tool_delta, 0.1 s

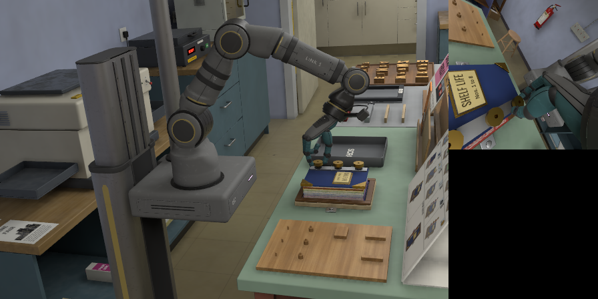R 184 515 1278, 0 100 0, -99 0 -14, 11, tips 13 22 105, 13 56 106, 5 36 62. Base. Camera 588, -3 34 94, 99 10 0

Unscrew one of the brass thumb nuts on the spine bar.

R500500500500500491489t501506499i501492497m500500499 B500500500
